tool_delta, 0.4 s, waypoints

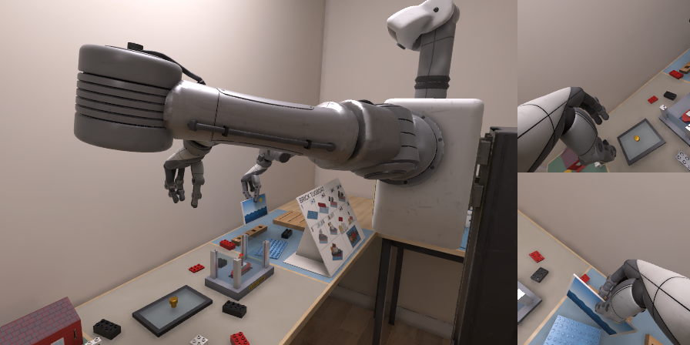R -11 378 1235, 18 97 -19, -84 25 47, 0, tips 18 45 134, 24 61 134, 5 57 132, -11 41 63. L -175 234 759, 0 100 0, 78 0 -63, 47, tips 13 -19 134, 26 -82 136, 7 -83 136, -11 -43 71. Base. Camera 1387, 0 21 98, 100 -2 0

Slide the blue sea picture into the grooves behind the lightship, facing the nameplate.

R645486490512503496500t503515494i499495498m500493496r500500500 L499500500t500500500m500499500r500500500 B500500500
